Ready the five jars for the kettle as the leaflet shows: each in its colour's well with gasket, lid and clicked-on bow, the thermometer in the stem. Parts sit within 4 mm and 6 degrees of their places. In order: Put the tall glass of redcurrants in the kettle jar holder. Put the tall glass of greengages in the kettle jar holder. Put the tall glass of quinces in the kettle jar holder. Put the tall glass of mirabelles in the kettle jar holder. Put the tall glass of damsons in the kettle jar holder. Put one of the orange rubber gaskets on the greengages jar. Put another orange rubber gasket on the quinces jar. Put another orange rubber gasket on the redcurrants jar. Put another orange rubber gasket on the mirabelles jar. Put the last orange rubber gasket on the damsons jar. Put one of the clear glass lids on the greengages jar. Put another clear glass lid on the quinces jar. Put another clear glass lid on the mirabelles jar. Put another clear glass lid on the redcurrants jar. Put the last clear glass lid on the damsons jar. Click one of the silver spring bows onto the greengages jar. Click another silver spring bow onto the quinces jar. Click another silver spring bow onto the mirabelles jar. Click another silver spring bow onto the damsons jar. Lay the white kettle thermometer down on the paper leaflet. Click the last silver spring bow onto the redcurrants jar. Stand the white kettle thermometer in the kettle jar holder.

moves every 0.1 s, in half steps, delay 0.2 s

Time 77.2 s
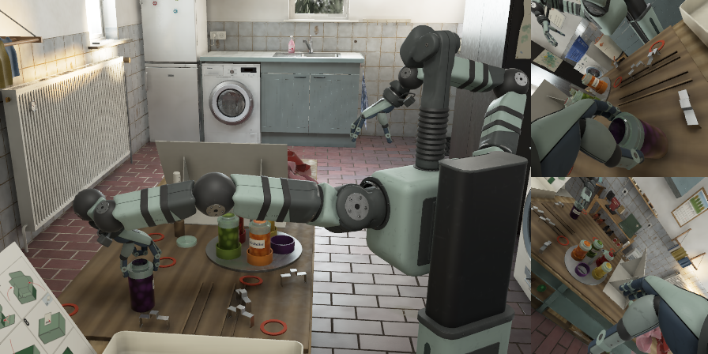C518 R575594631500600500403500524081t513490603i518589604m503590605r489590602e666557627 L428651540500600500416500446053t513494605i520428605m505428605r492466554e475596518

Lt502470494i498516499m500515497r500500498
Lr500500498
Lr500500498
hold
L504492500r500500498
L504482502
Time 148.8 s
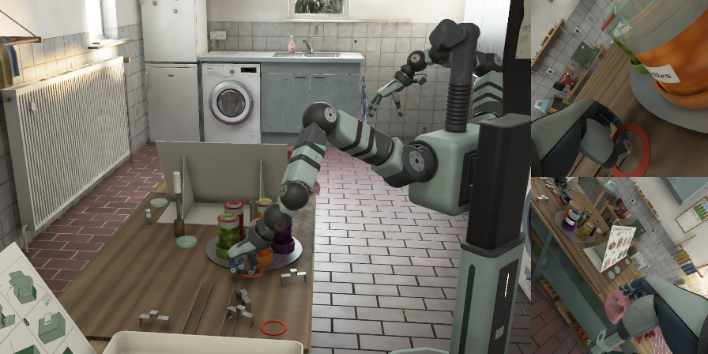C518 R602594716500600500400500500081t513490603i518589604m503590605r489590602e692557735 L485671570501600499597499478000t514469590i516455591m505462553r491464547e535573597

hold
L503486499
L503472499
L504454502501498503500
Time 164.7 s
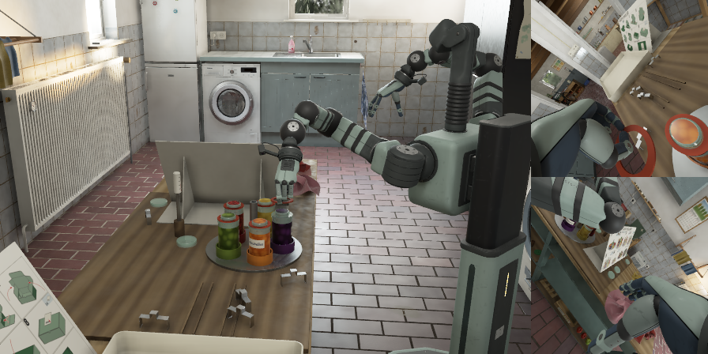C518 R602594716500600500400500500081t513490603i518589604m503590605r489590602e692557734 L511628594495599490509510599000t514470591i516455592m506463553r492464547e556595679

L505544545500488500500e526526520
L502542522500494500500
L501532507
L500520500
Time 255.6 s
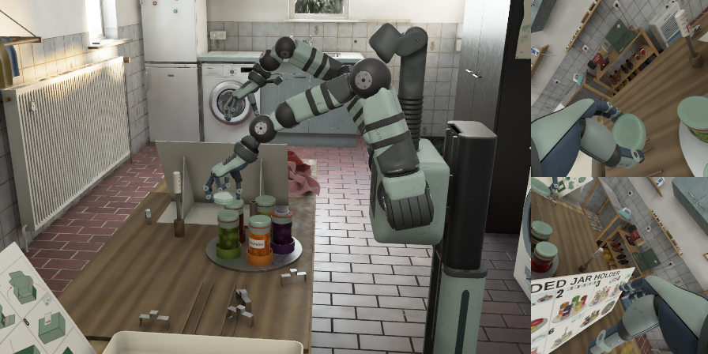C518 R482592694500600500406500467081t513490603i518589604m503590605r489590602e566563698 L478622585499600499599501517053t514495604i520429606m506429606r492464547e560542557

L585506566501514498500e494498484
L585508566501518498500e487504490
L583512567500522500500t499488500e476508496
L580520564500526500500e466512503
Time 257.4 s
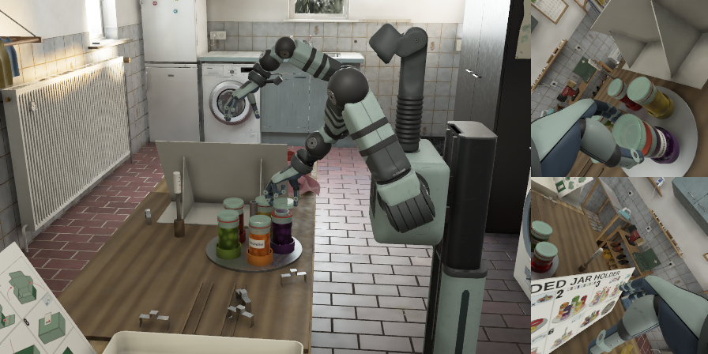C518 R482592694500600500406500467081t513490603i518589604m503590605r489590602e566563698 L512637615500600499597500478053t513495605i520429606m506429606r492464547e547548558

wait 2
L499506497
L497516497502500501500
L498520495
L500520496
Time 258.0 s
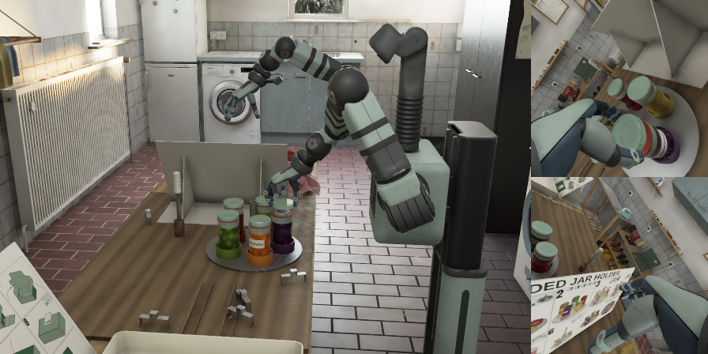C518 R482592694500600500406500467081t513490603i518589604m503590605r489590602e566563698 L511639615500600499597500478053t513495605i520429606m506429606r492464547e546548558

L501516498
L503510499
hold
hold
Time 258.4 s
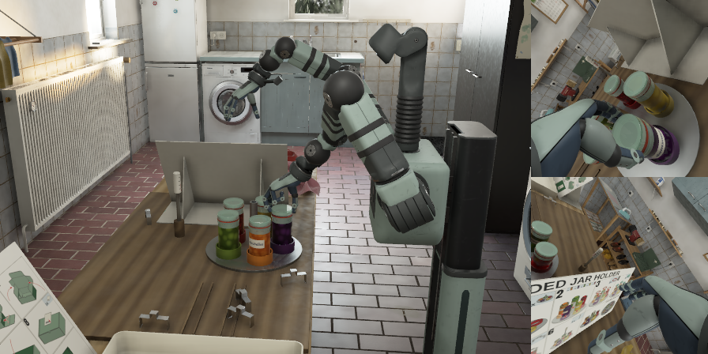C518 R482592694500600500406500467081t513490603i518589604m503590605r489590602e566563698 L511643615499600500597500478053t513495605i520429606m506429606r492464547e544550560

Lt500491500i499504500m500505499
Lt500497500i500501500m500502500
Lt500501500i500499500m500499500
hold
Lt500501500i500499500m500499500
Li500499500m500499500
Lt500503500i500497500m500497500
Lt500507500i500493500m500492500r500501502
Li500492500m500491500r500501504
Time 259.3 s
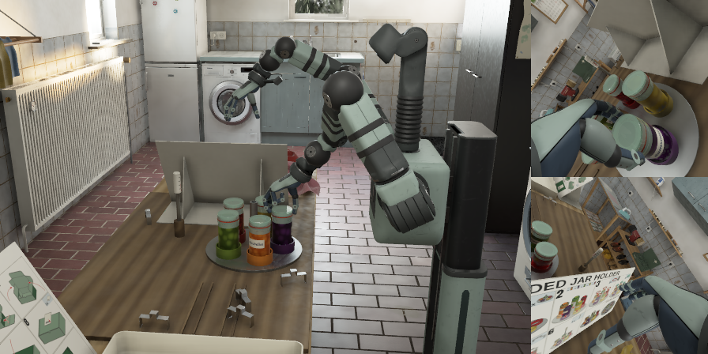C518 R482592694500600500406500467081t513490603i518589604m503590605r489590602e566563698 L511643615499600500597501478058t513498605i520427606m506427606r492464547e544550560

Lt500503500r500502506
Lr500501505
L503494499r500501504
L503488499
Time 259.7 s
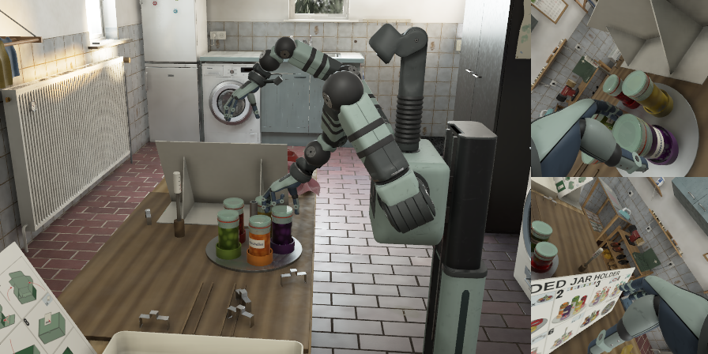C518 R482592694500600500406500467081t513490603i518589604m503590605r489590602e566563698 L511643615499600500597501478072t513503605i520419606m506418606r492466553e544550560

L502480496r500500502
L502474496
L502476496
L501484498
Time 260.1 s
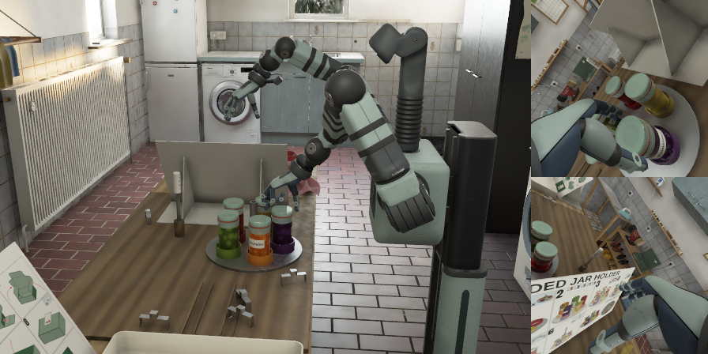C518 R482592694500600500406500467081t513490603i518589604m503590605r489590602e566563698 L511639615499600500597501478072t512503605i520419606m506418606r492466555e546548558

L503492499
hold
hold
hold
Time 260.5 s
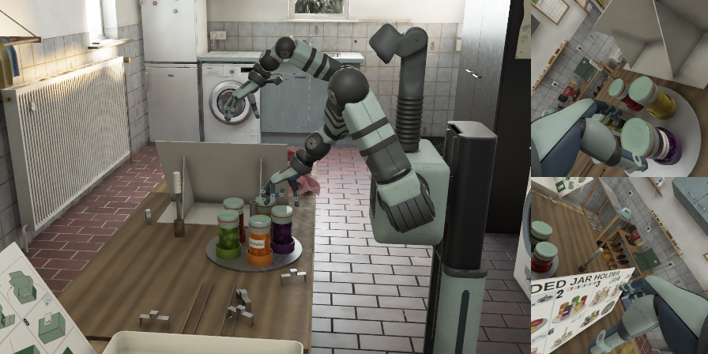C518 R482592694500600500406500467081t513490603i518589604m503590605r489590602e566563698 L511637615499600500597501478072t512503605i520419606m506418606r492466556e547547557

Lm500501500
Lt500502500i498497500m499514497
Lt500505499i495495499m498534485
Lt500506499i494494498m499539469
Lt500506499i495495498m501530461
hold
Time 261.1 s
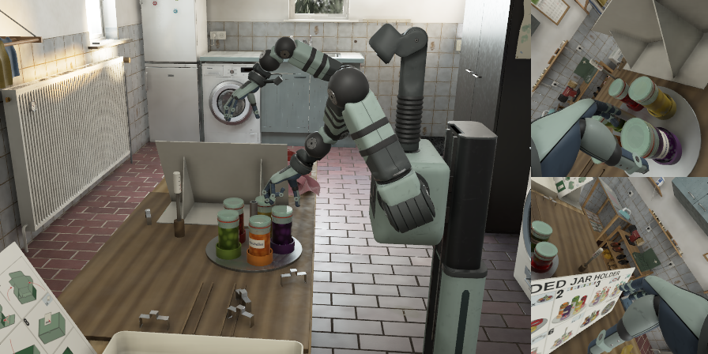C518 R482592694500600500406500467081t513490603i518589604m503590605r489590602e566563698 L511637615499600500597501478062t512507604i516414605m504450591r492466556e547547557

hold
Lm500501496
hold
hold
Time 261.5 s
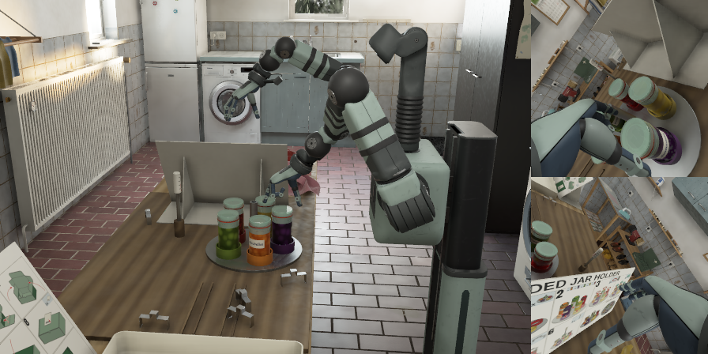C518 R482592694500600500406500467081t513490603i518589604m503590605r489590602e566563698 L511637615499600500597501478061t512511603i513411604m505463563r492466556e547547557

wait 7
L500488494t500499500i499504501
L499478487500502500500t500496501
L495470470500506500500
L489468448500508500500i500501501
L481470425500510500500
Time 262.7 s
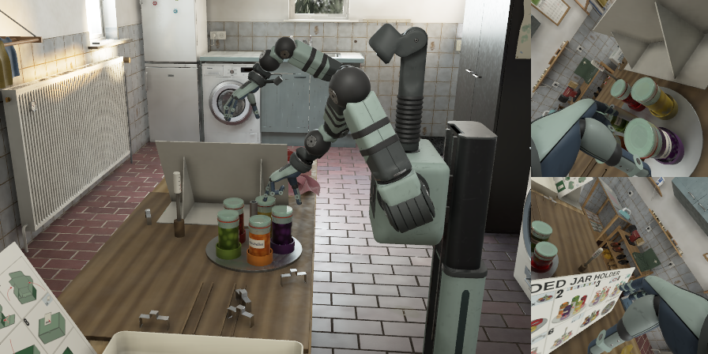C518 R482592694500600500406500467081t513490603i518589604m503590605r489590602e566563698 L511634613499600500597500476057t512509604i512414604m505463563r492466556e548546552

L477476410500510500500
L476482401500510500500e495516383
L475486399500512500500
L474490400500512500500e496542379
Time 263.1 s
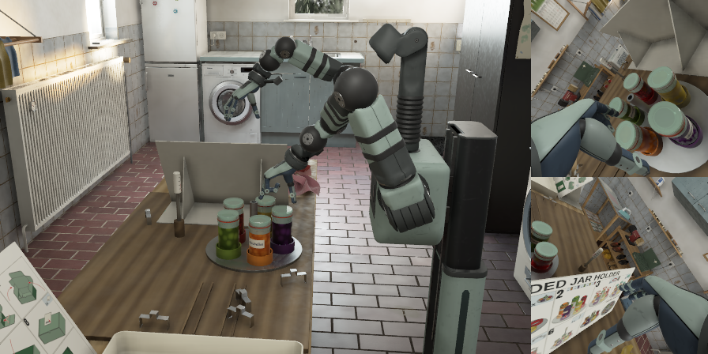C518 R482592694500600500406500467081t513490603i518589604m503590605r489590602e566563698 L506628596499600500595500469055t512507604i512414605m505463563r492466556e548547529

L475492399500510500500e498558380
L474498396500510500500e510564389
L473500398498510499500e518566399
L475502399497510501500e517580407
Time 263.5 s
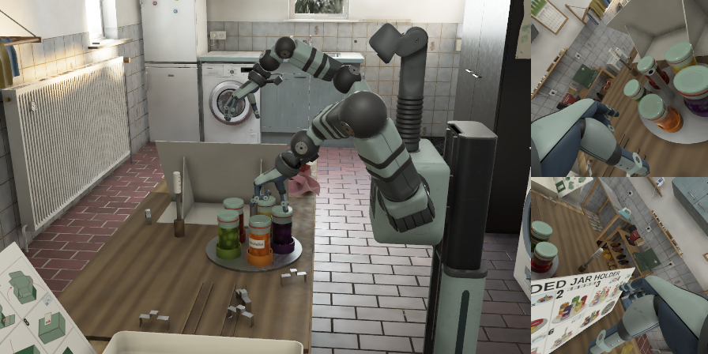C518 R482592694500600500406500467081t513490603i518589604m503590605r489590602e566563698 L500627574500600500592500461055t512507604i512415605m505463563r492466556e549558502

L475508399499510502500e522584416
L474514400500510500500e527578431
L474520400498510499500e526574444
L477532404497510501500
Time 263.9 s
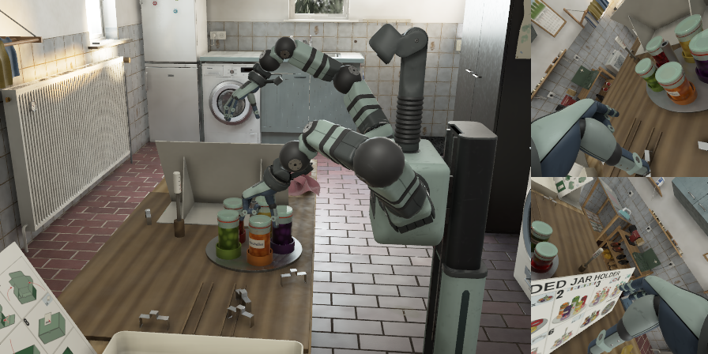C518 R482592693500600500406500467081t513490603i518589604m503590605r489590602e566563698 L494628552500600500589500454055t512507604i512415605m505463563r492466556e554576483

L479542411499508502500
L480558422500508500500
L484572435498508499500
L489576454
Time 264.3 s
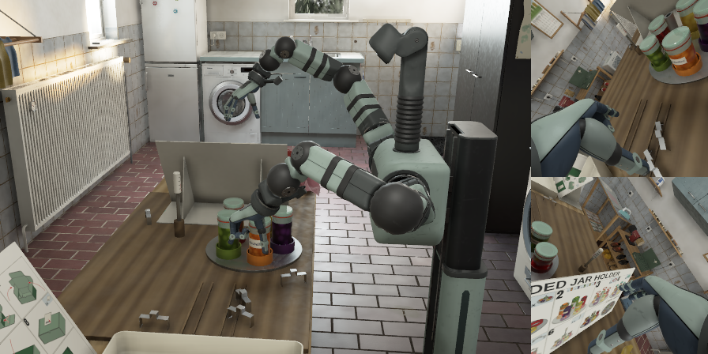C518 R482592693500600500406500467081t513490603i518589604m503590605r489590602e566563698 L489637532500600500585500448055t512507604i512415605m505463563r492466556e560592474

L494574474497502501500
L498558488499502502500
L502542496
L503526499
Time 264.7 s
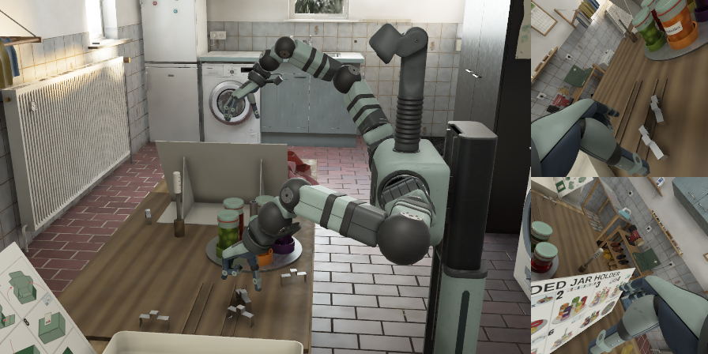C518 R482592693500600500406500467081t513490603i518589604m503590605r489590602e566563698 L487654523501600499583499445055t512507604i512415605m505463563r492466556e562601471

L502516501
L502506501
hold
hold
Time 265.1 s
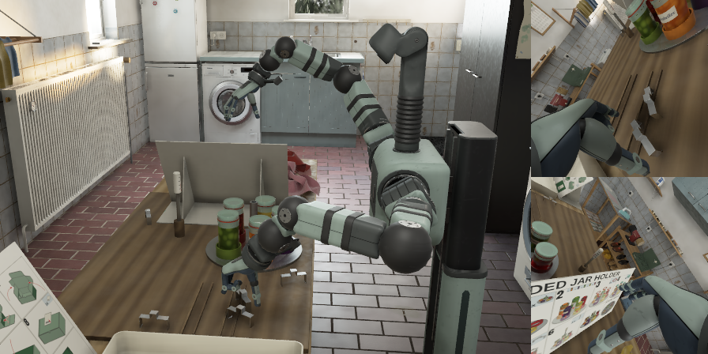C518 R482592693500600500406500467081t513490603i518589604m503590605r489590602e566563698 L487659523500600500583500445055t512507604i512415605m505463563r492466556e562603471

hold
hold
L502498501
hold
L502498501
hold
L502498501
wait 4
L502510501498502499500
L501520503
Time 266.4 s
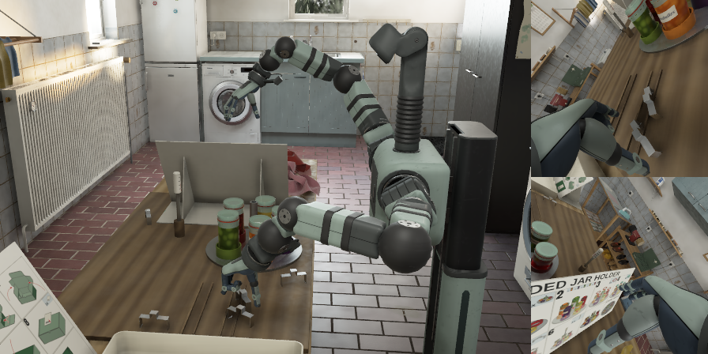C518 R482592693500600500406500467081t513490603i518589604m503590605r489590602e566563698 L487659523500600500583500445055t512507604i512415605m505463563r492466556e562603471

L501530503500504500500
L501534503500504500500
L502530501
L502524501
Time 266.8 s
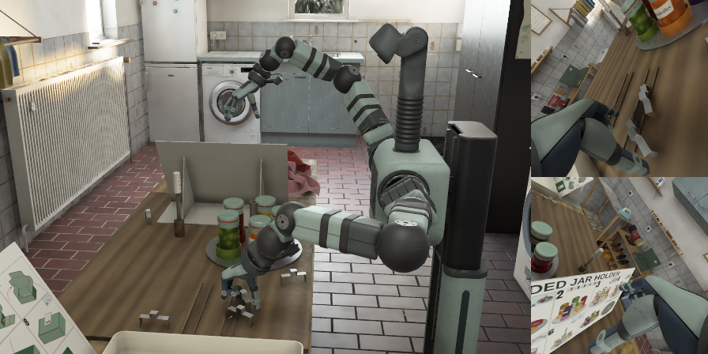C518 R482592693500600500406500467081t513490603i518589604m503590605r489590602e566563698 L487664523501600499582499443055t512507604i512415605m505463563r492466556e561603471

L504516502
L502508501
L502504501
hold
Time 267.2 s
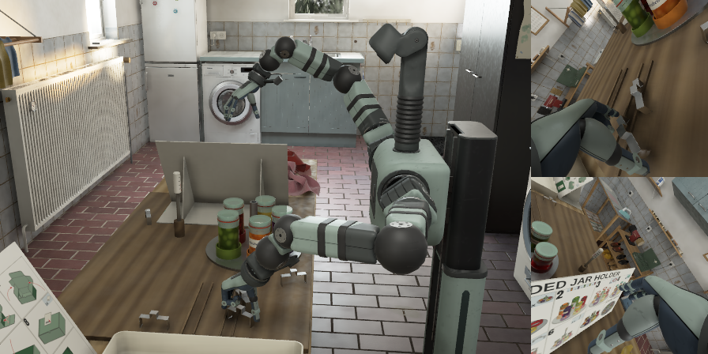C518 R482592693500600500406500467081t513490603i518589604m503590605r489590602e566563698 L487669524501600499582499442055t512507604i512415605m505463563r492466556e560603472

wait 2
Lt500495500i500503500
Lt500494500i500505500
Lt500494500
Lt500495500i500505500
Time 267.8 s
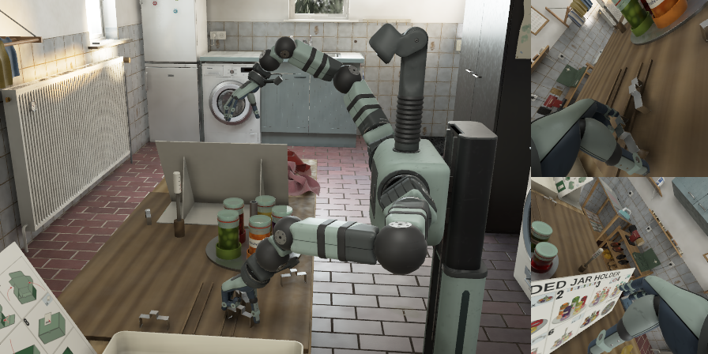C518 R482592693500600500406500467081t513490603i518589604m503590605r489590602e566563698 L487669524501600499582499442051t512504604i512417605m505463563r492466556e560603472

Lt500494500i500505500
Lt500494500i500506500
Lt500498500i500501500
Lt500493501i500506501m500500499r500500499
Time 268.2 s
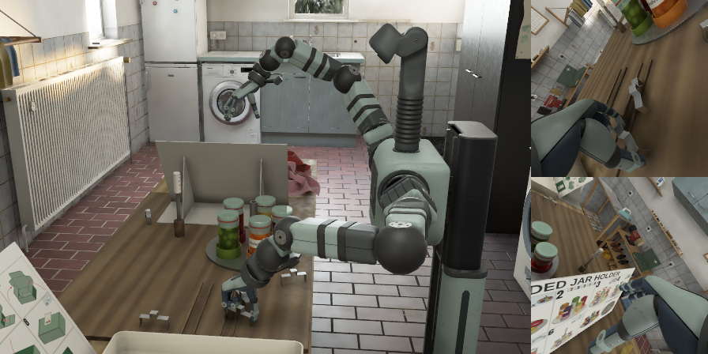C518 R482592693500600500406500467081t513490603i518589604m503590605r489590602e566563698 L487669524501600499582499442043t512498604i512422605m505463563r492466556e560603472

Lt501488501i501512501m500500497r500500497
Lt501484500i501516500
Lm500500497
Li501515500m500500497r500500498
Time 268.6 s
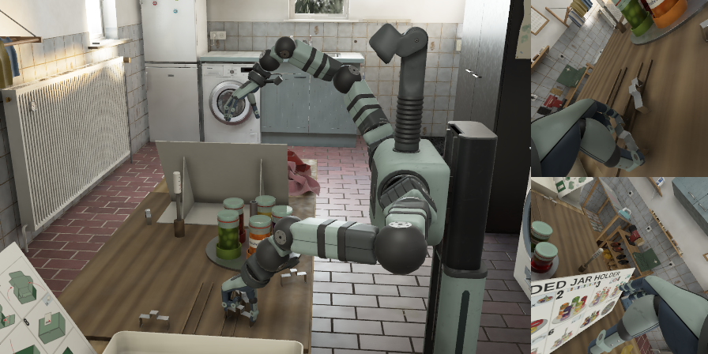C518 R482592693500600500406500467081t513490603i518589604m503590605r489590602e566563698 L487669524501600499582499442041t513497605i513423605m505463561r492466554e560603472

Lr500500498
Lm500500497r500500498
hold
L503492499t501477498i501523499m500500497r500500498
L503482499t501468495i502532496
L503466503500504500500t502468495m500500498r500499498
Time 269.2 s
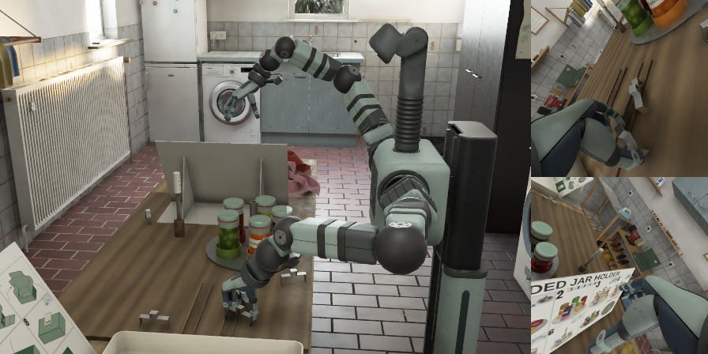C518 R482592693500600500406500467081t513490603i518589604m503590605r489590602e566563698 L487669524501600499582499442040t513496605i513424605m505463556r492466551e560603472

L502446512500508500500t502467494i503533495m500499498
L497430527500514500500r500499499
L495424548500522500500i503534495r500499499
L491426568500528500500
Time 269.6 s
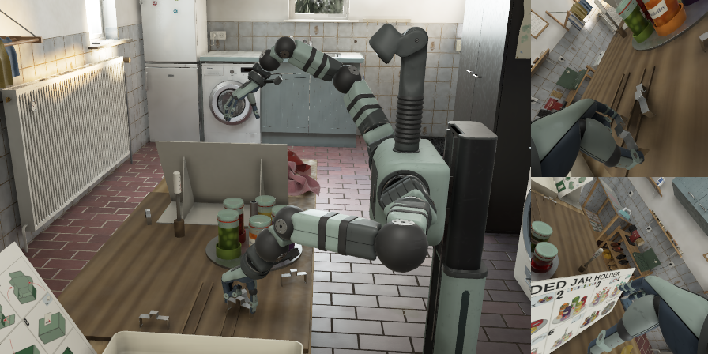C518 R482592693500600500406500467081t513490603i518589604m503590605r489590602e566563698 L486660525501600499579499439040t513495605i513424605m505463554r492465548e559599472

L489434582500532500500
L489444589500534500500
L489450593500532500500e445446553
L488454595500532500500r500499499e444456557
